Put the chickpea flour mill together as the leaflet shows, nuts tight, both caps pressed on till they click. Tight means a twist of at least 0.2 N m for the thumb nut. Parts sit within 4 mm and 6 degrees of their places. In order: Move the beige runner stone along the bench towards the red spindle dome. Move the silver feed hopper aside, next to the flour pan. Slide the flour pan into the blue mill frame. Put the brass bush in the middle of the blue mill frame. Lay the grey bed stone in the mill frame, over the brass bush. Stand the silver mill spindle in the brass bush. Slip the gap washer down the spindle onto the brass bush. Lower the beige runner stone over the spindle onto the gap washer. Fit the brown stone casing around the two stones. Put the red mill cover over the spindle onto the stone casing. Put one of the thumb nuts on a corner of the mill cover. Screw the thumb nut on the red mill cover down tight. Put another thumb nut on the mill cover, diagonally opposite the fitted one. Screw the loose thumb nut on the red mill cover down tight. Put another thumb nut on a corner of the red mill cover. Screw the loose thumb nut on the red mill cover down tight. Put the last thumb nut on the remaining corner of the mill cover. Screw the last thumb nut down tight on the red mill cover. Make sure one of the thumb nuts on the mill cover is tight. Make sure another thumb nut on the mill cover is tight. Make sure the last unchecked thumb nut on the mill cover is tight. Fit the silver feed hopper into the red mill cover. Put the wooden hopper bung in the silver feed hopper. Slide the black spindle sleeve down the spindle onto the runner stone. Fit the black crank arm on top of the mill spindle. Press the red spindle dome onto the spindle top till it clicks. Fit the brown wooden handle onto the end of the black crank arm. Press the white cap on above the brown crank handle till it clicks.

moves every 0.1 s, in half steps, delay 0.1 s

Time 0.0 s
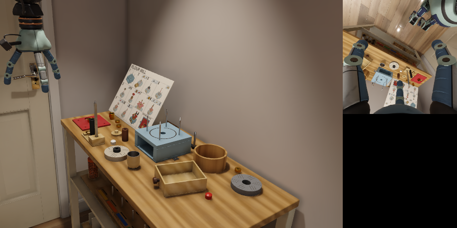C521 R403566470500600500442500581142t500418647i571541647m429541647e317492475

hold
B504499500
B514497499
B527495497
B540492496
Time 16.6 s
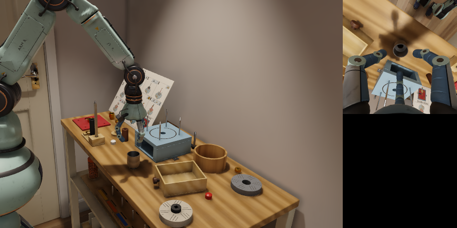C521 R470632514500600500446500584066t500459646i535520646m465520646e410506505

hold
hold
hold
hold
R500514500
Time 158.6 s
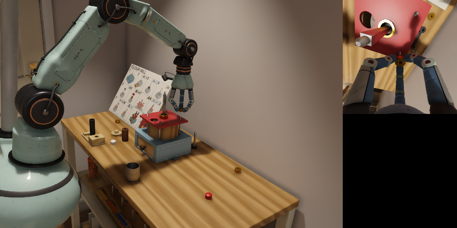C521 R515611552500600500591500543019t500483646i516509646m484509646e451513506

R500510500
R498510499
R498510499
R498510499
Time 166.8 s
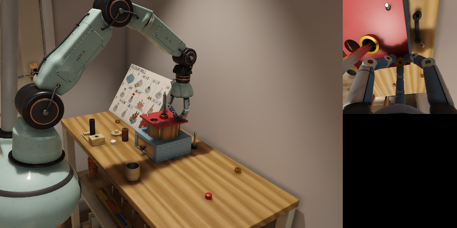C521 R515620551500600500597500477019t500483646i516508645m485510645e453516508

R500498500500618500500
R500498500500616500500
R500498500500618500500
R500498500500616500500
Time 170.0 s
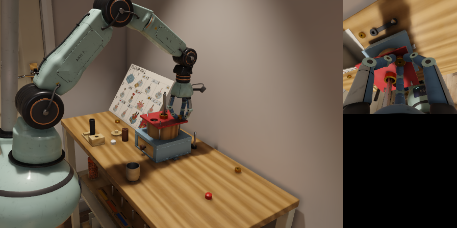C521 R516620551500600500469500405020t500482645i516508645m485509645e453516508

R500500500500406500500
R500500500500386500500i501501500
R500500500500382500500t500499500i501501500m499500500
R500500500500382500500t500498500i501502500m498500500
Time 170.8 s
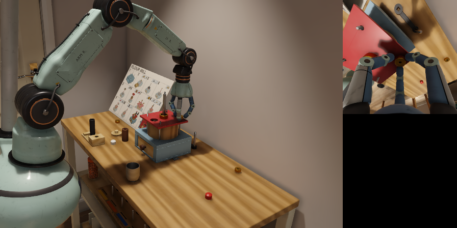C521 R515620551500600500574500433029t500477646i520511646m480512646e453516508

R500500500500382500500t500503500i497499500m503498500
R500500500500384500500t500503499i497498499m503499499
R500500500502408501500t500508497i491494496m510496496
R500500500500456500500t500512495i485490492m516492492
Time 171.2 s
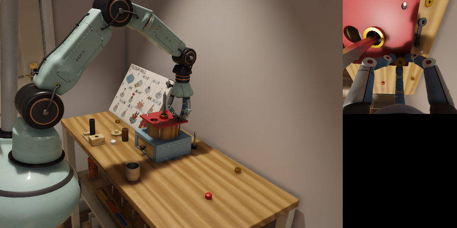C521 R515620551500600500597500524023t500481646i517511647m482509647e453515508

hold
R500498500500500500500t500509496i489493494m512494494
hold
hold
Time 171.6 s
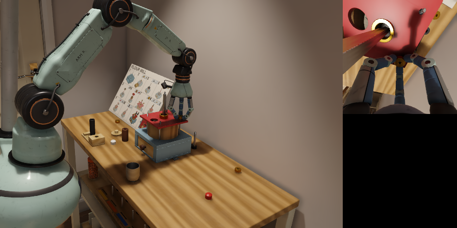C521 R515620552500600500590500543020t500483646i515510646m484509646e453515508

R500500500500548500500
R500500500500598500500
R500500500500616500500i487493494m512492494
R500500500500616500500t500510495i485492492m513491493
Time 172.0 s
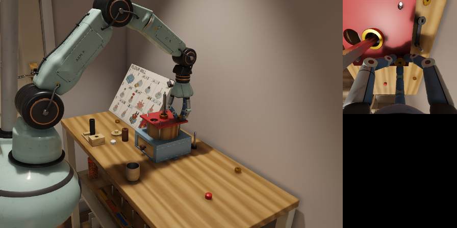C521 R515620552500600500600500498020t500483646i516509646m484510646e453516508

R500498500500618500500t500512495i484491492m514490492
R500498500500616500500i483491491m515490492
R498500499500616500500
R498500499500618500500t500512494
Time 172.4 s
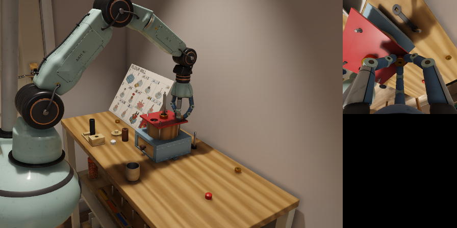C521 R515620552500600500563500422019t500483646i515509646m484509646e453516508

R498500499500618500500
R497500500500618500500t500509496i487493494m511492494
R497498500500618500500t500503499i495498498m504497498
R497500500500600500500t500499500i501501500m499501500
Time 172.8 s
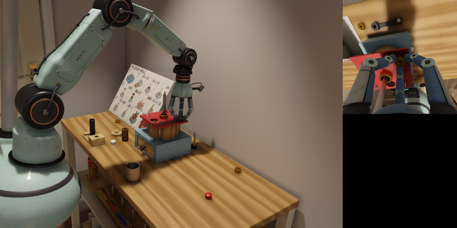C521 R515620551500600500490500401019t500483646i516509646m485509646e453516508

R499500502500520500500t500497500i502502500m497502500
R500500500500432500500t500495500i503503500m495502500
R500500500500392500500t500494499i504502499m495502500
R500500500500384500500t500496500m497501500
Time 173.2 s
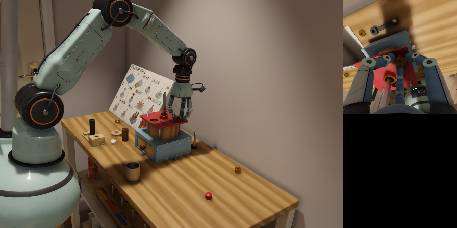C521 R515620552500600500473500404026t500479647i518511647m482511646e453516508

R500500500500382500500i502500500
R500500500500382500500
R500500500500384500500
R500500500500382500500t500506500i495498500m504498500
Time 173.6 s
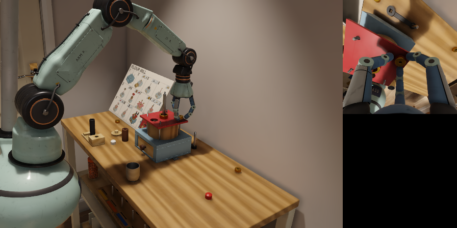C521 R515620552500600500556500417033t500475646i522512646m479512646e453516508

R500500500500384500500t500503500i498499500m501500500
R500500500500382500500t500505498i493496497m507496497
R500500500500382500500t500505500i496498500m504498500
R500500500500400500500t500504501m502499501
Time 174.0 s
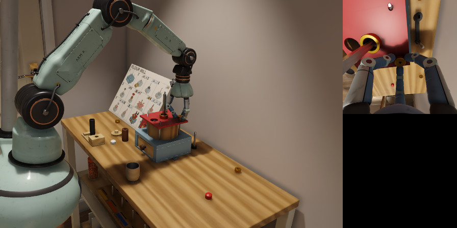C521 R515620551500600500600500503023t500480646i517510645m482510645e453516508

R500500500500482500500t500500501i503501501m498502501
R500502500500568500500t500502498i495496497m506498497
R500502500500608500500t500507495i489493493m512494493
R502500501500616500500t500512494i485491492m515491492
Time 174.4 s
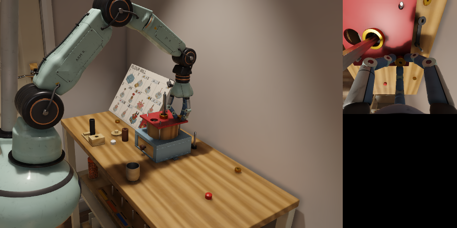C521 R515620551500600500600500498021t500482646i517509646m483510646e453515508

R502498501500618500500t500511495i485493493m513492493
R500498500500616500500i486494493
R500498500500616500500
R500498500500616500500m512492494
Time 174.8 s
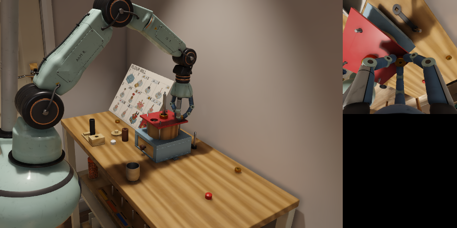C521 R515620552500600500562500422019t500483645i516508645m485509645e453516508

R500498500500618500500
R498498499500618500500t500508496i489496495m509493495
R498498499500618500500t500503499i496499499m503498499
R498498499500600500500t500499500i501500500m499501500
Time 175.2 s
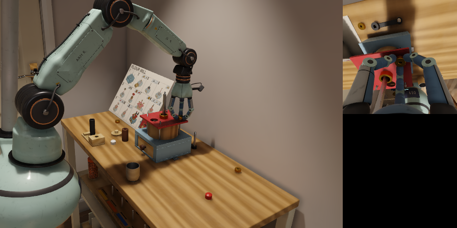C521 R515620552500600500479500402020t500482646i516508645m484509645e453516508

R498498499500518500500t500497500i502502500m497502500
R498500499500432500500i502502500
R500500500500392500500
R500500500500382500500t500499500
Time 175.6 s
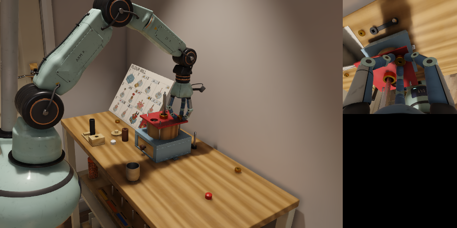C521 R515620551500600500484500401026t500479646i519509646m482511645e453516508

R500500500500384500500t500498500i501501500
R500500500500384500500m499500500
R500500500500382500500t500498501i501502501m498501501
R500500500500382500500t500504501i497499501m503498502
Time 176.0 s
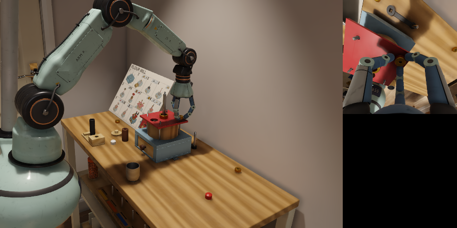C521 R515620551500600500557500418028t500478646i520510646m481511645e453516508

R500500500500382500500t500509500m507496501
R500500500500384500500t500505500i495498500m504498500
R500500500500384500500t500503500i495497500m501499500
R502500501500392500500t500503499i495497498m506498498
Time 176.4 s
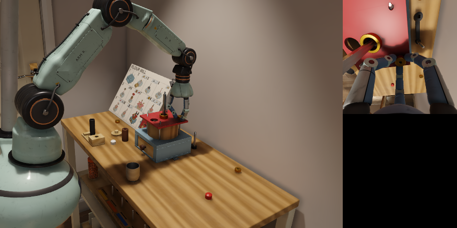C521 R515620551500600500600500503022t500482647i517510647m482509647e453515508

R502502501500432500500t500508496i490493494m514494494
R500502500500474500500t500513494i485490491m520492490
Rt500513493i485490490m520492489
Rt500511495i487492493m517494492
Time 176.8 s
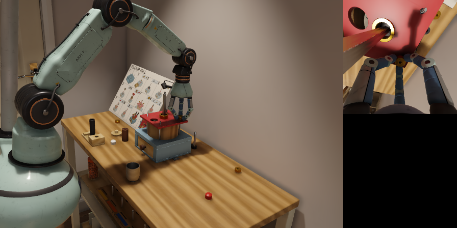C521 R515620551500600500590500543019t500483646i516509647m484508647e453515508

R500500503500510500500t500510495i488492493m515494492
R500500503502550501500t500511494i486491492m517493491
R500500503502592501500t500512494i484491491m518492490
R500500503500614500500
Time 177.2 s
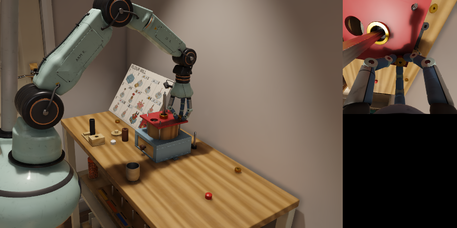C521 R515620551500600500598500520019t500483646i517508646m485508647e453516508

R500498503500618500500m517492491
R500498503500620500500
R500500503500618500500
R500500503500618500500
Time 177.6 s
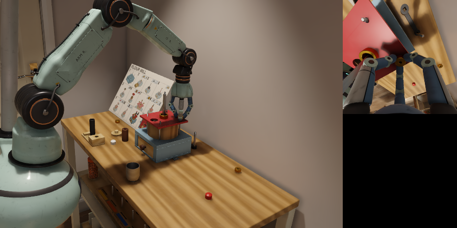C521 R515620551500600500578500437019t500483646i517508646m485508646e453516508

R502498501500618500500
R502498501500618500500
R500500500500618500500t500509496i487494494m513493494
R500500500500618500500t500503499i495498498m504497498
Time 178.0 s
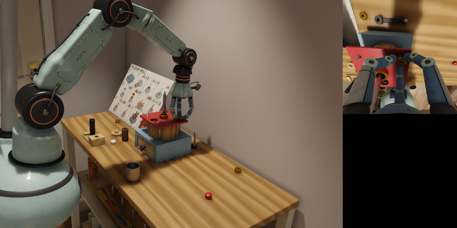C521 R515620552500600500501500400019t500483646i517508646m485509646e453516508

R500498500500600500500t500499500i501501500m499501500
R500500500500522500500t500497500i502502500m497502500
R501500498498432499500t500495500i504503500m496502500
R501500498498390499500t500494500i504503500m495503500
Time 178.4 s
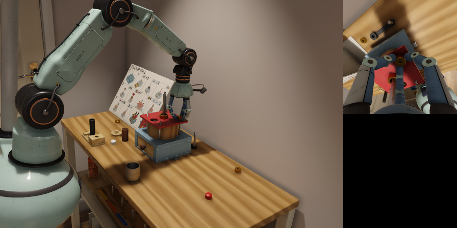C521 R515620552500600500456500410023t500481646i519509647m483510647e453516508

R500500500500384500500t500496500i502502500
R500500500500382500500
R500500500500384500500
R500500500500384500500
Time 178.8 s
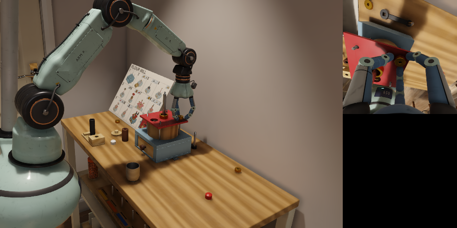C521 R515620551500600500548500412033t500476646i522512647m479512647e453516508

R500500500500384500500t500506500i494497500m506497500
R500500500500384500500t500501500i497499499m503498499
R500500500500382500500t500506498i492496497m508495497
R500500500499384502500t500505500i495498500m505497500
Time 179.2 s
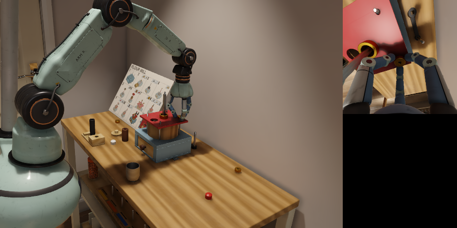C521 R515620552500600500598500481026t500479646i518510646m482510646e453515508

R500500500499398502500t500504501i497498501m501500501
R500500500500480500500t500500499i499498499m503500499
R500502500500568500500t500505497i492495495m510496495
R500502500500610500500t500510494i486492491m515492491
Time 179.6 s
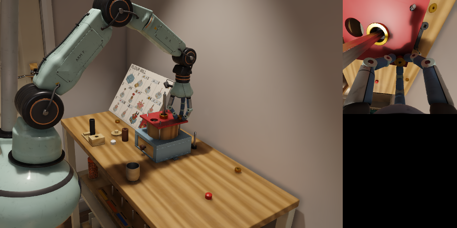C521 R515620551500600500598500519022t500481646i517509647m484510647e453516508

R500500500500618500500t500510495i485494491m515490491
R500500500500616500500m514490492
R500498500500618500500i485495493
R498498499500618500500i485496493
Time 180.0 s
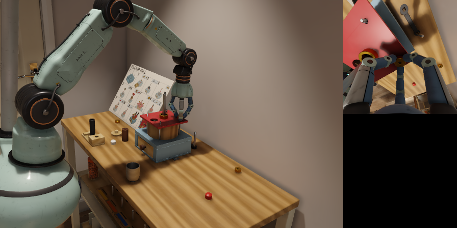C521 R515620552500600500584500446019t500483645i516507645m485510646e453516508

R498498499501618498500
R498498499500618500500i484496493m513490492
R497498500500618500500t500506497i488497495m510492494
R497500500500616500500t500502499i496499498m503497498
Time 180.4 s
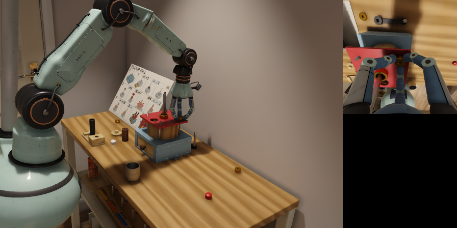C521 R516620551500600500501500400019t500483645i516507645m485510646e453516508

R497498500500600500500t500499500i501500500m499501500
R497498500500520500500t500497500i502502500m497502500
R499500502500432500500i502502500
R500500500500392500500
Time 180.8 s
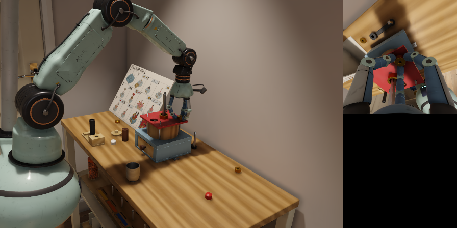C521 R515620552500600500464500407024t500480645i519508646m483511646e453516508

R500500500500384500500
R500500500500382500500
R500500500500382500500
R500500500500384500500t500499500i500501500m498500500
